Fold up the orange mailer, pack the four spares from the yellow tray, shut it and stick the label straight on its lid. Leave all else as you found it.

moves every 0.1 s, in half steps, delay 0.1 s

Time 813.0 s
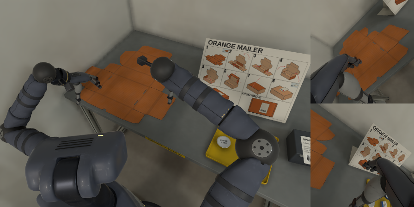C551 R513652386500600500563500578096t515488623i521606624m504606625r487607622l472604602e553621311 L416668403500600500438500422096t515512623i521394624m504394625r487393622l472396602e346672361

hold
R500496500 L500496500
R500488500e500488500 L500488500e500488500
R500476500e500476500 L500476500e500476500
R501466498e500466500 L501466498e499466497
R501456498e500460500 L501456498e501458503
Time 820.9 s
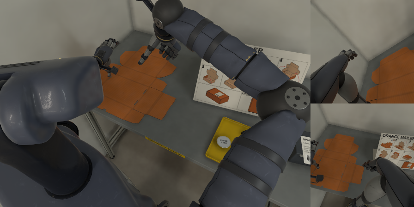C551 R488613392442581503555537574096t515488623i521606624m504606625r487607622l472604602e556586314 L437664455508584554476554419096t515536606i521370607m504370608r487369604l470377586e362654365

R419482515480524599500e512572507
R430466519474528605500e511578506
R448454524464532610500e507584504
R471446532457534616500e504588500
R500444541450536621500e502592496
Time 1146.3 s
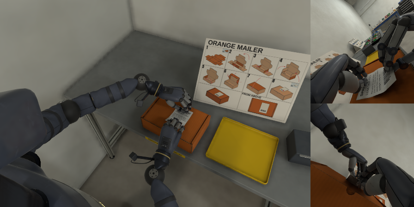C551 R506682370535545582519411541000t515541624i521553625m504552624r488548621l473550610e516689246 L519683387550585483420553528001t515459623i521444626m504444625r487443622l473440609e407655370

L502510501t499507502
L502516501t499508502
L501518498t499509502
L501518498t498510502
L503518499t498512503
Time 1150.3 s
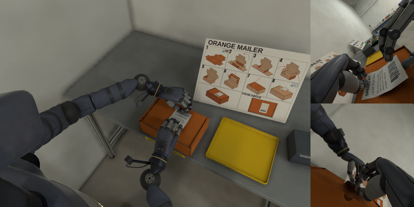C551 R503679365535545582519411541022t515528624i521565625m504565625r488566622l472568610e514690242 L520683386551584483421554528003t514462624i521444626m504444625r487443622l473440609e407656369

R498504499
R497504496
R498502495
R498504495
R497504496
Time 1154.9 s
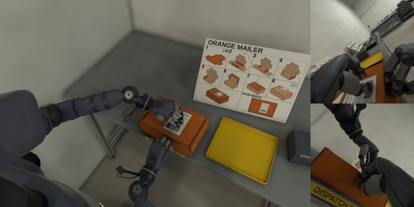C551 R496694357540553575525415547000t515541624i521550626m504550625r488551622l472553609e505691236 L510681370551584483420554528019t524477626i521444626m504444625r487443622l473440609e390657368

L569508561t494503501e585488508
L559512551t493500500
L545520538t492498500
L524528522t490496500
L510534510t489498500
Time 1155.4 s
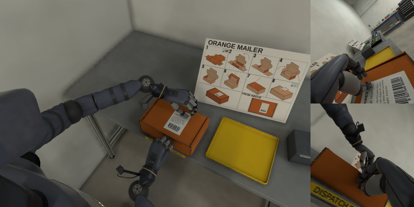C551 R496694357540553575525415547000t515541624i521550626m504550625r488551622l472553609e505691236 L525682382550585482420553528012t521470625i521444626m504444625r487443622l473440609e409655369

L503532504t489500500
L501526498t490505500
L495520488t491508501
L488518475t493511502
L481516469t496513503
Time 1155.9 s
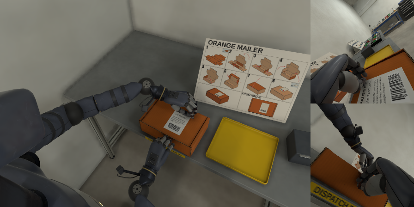C551 R496694357540553575525415547000t515541624i521550626m504550625r488551622l472553609e505691236 L524684381551584483420554528000t510457622i521444626m504444625r487443622l473440609e410656368

R500500500 L478514465t501515504
L477514462t504516505
L477514462t506517505
Rt501504499 L475516463t508517505e466504500
L476516461t510518505
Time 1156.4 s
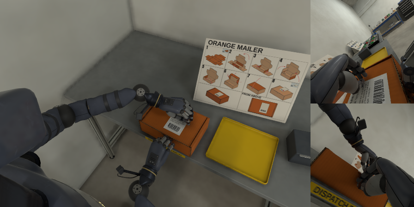C551 R496694357540553575525415547000t515541624i521550626m504550625r488551622l472553609e505691236 L519684372552584484421554528000t507458622i521444626m504443625r487443622l473440609e401659367

L476516461t511519505
L476518461t510519505
L477518462t510520505
L477518467
L485504485498502504500t507521504
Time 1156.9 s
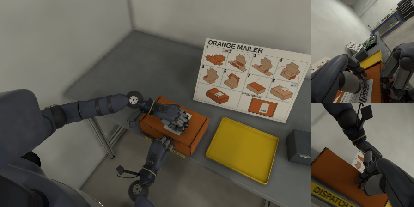C551 R496694357540553575525415547000t515541624i522551626m504550625r488551622l472553609e505691236 L513684364552584484421554528001t515459623i521444626m504443625r487443622l473440609e393659367

L492488510t506521504
L501486548
L503494582t499513502
L505500599t498507501
L504502600t493503501e537486511
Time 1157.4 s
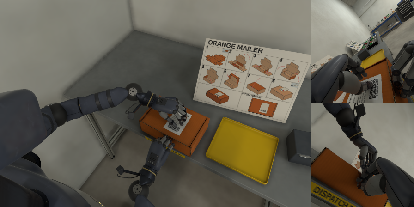C551 R496694357540553575525415547000t515541624i522551626m504550625r488551622l472553609e505691236 L512681374550585483420553528015t524474627i521444626m504443625r487443622l473440609e394657368

L504506584t492501500e535486510
L503512565t493500500e531492506
L501522539t492499499e521500500
L499530518t492500500
L498528504t491502500
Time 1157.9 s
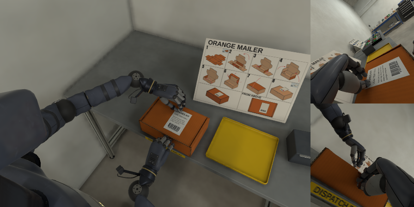C551 R496694357540553575525415547000t515541624i522551626m504550625r488551622l472553609e505691236 L513683390551584482420553528006t520464625i521444626m504443625r487443622l473440609e402655370

L498522499t491506501
L495520488
L489518478t493510502
L483516468t495512503
L479516463t500514504
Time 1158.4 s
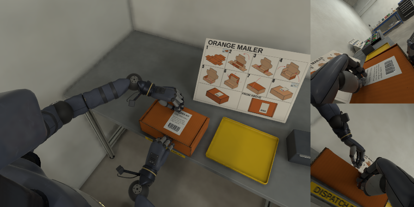C551 R496694357540553575525415547000t515541624i522551626m504550625r488551622l472553609e505691236 L511684387551584483420553528000t508456622i521444626m504443625r487443622l473440609e398657369

L475514463t504516504
L476516461t506517504
L477516462t508518505
L476516461t509518505
L476516461t509519505e465500492
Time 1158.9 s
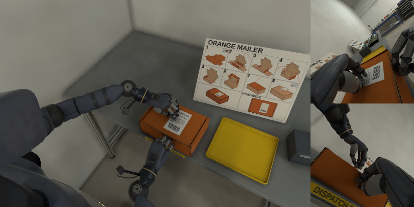C551 R496694357540553575525415547000t515541624i522551626m504550625r488551622l472553609e505691236 L505684379551584484420554528000t509458622i521444626m504443625r487443622l473440609e390658367

L476518461t509519504
L476518464t509520504
L478518465t508520504
L484518475t507520504
Lt506520504
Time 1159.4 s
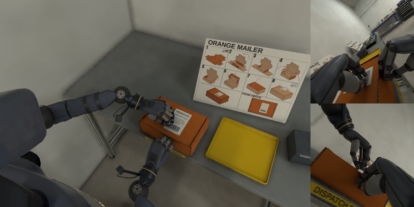C551 R496694357540553575525415547000t515541624i522551626m504550625r488551622l472553609e505691236 L500684371551584484421554528001t516460623i521444626m504443625r487443622l473440609e382658366

Lt506521504
hold
R500500500 L498514495t505522504
R493492484 L498492495
R487480465e501498473 L496464498t504525504i500497500m500498500r500498500l500498500
R512464454497500501500e518494460 L486444508501496503500
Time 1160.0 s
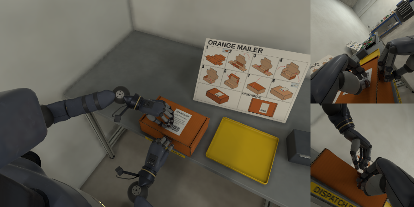C551 R495692355540553575525415547000t515541624i522551626m504550625r488551622l472553609e505691235 L500682370550585483420553528012t520471626i521444626m504443625r487443622l473440609e381657366

R549452452496502503500e536486451 L477434517500494504500t497503500i500496500m500496500r500496500l500496500
R577444456495500504500e550480450 L469448527500492504500t495489498i500497500m500496500r500496500
R587446461494500503500e561476456 L467468530502490505500t495486498i500497500l500497500
R585454467494500503500t500502499i499499499m500501500r499502500l500501500e562476466 L464482533501490507500t497491498i500496500m500496500r500496500l500497500
R576462474494500503500t500499500i500503500m500503500r500504500l500503500e561474472 L462484532501490507500t499497499i500496500l499497500
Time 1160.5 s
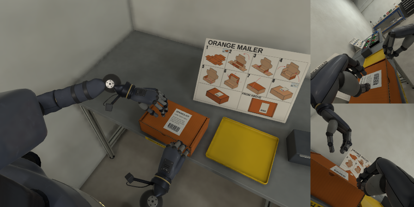C551 R510680343538558572527418551000t515541624i522551626m504550625r488551622l472553609e515687223 L492670376548587487416550523019t516472625i521439626m504438625r487438622l473436609e375649370

R561474481495500502500t500492501i500505499m500511501r500507500l500509500e550476480 L462486532499490506500t500502499i500495500m500495500r500495500l499495500
R547482485497502501500t500497500i500505500m500505500r500505500l500505500e540480485 L462486532502490505500t500502500i500497500m500497500r500497500l500497500
R539488487497502501500t500490500i500512500m500511500r500511500l500507500 L462488532502490505500t500505500i500495500m500495500r500495500l500495500
R537490491497500501500t500498500i500505501m500502500r500504500l500503500 L464486533501490507500t500503500i500497500m500497500r500497500l500498500
R536490492497500501500t500490500i500511500m500510500r500509500l500508500 L464486533499490506500t500506500i500495500m500495500r500495500l500495500
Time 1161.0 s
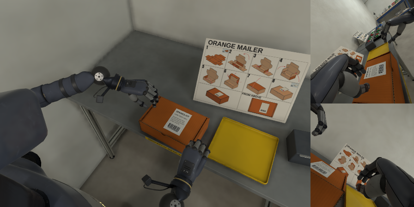C551 R524674338537561570529421554012t515534624i521560625m504561625r488561622l472561609e528681217 L482666385544589492412545515027t515474625i521432626m504432625r487431622l473429609e367642369

R537492491496500503500t500497500i500503500m500503500r500503500l500505500 L464486533502490505500t500502500i500498500m500498500r500498500l500498500
R537490491496502503500t500489500i500510500m500510500r500510500l500511500 L463488530502490505500t500506500i500495500m500495500r500495500l500494500
R537490491497502501500t500498500i500502500m500502500r500503500l500503500 L463486530501490507500t500502500i500498500m500498500r500498500l500497500e476472498
R537492491497500501500t500490500i500509500m500509500r500510500l500510500 L462486532501490507500t500506500i500494500m500494500r500494500l500494500
R537490491496500503500t500498500i500502500m500502500r500502500l500502500 L464486533501490507500t500502500i500498500m500498500r500498500l500498500
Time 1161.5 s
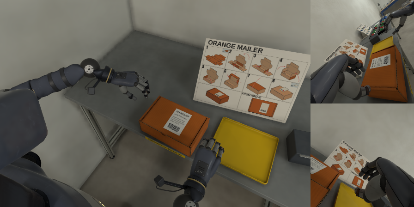C551 R534672336537564568530423556029t515525624i521569626m504569625r488570622l472571610e536675215 L472663393539592496408539507038t515480624i521427626m504427625r487426622l473424610e360637369

R537490491496500503500t500490500i500510500m500510500r500509500l500510500 L465486531501490507500t500507500i500494500m500494500r500494500l500494500
R537490491497500501500t501498500i500502500m500502500r500501499l500502500 L464486533502490505500t500502500i500498500m500498500r500498500l500498500
R537490491497500501500t501490500i500509500m500509500r500509499l500509499e535464490 L462486532502490505500t500507500i500493500m500493500r500493500l500494500
R534490492497500501500t500490500i500510500m500510500r500510500l500509499 L463488530501492507500i500495500
R523494495497500501500m500509500 L478490520500494504500
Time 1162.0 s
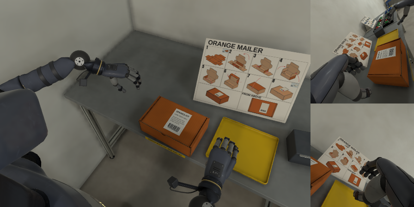C551 R544669333535566566531425558049t515515624i521579626m504579625r488579621l472582609e545667211 L462659402534594501406534499053t515487625i521419626m504419625r487419622l473416610e354631367

Rt500495500r500505500
L500500500
hold
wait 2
R499500497
R498498495
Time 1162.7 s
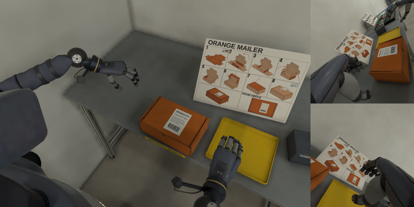C551 R546669333535567565532426559063t515508624i521586626m504586625r487587622l472588609e548665210 L460658404533594501406533497058t515489624i521417626m504417625r487416622l473414610e353630367

hold
hold
hold
hold
hold
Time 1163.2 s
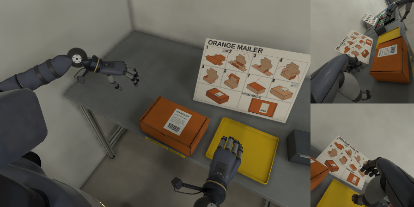C551 R546669332535567565532426559063t515508624i521586626m504586625r487587622l472588609e548664210 L460658404533594501406533497058t515489624i521417626m504417625r487416622l473414610e353630367

hold
hold
hold
hold
hold
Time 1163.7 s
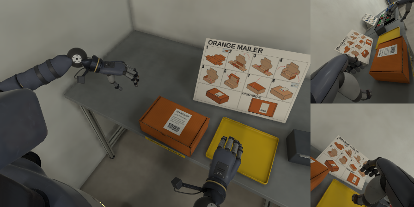C551 R546669332535567565532426559063t515508624i521586626m504586625r487587622l472588609e548664210 L460658404533594501406533497058t515489624i521417626m504417625r487416622l473414610e353630367

done
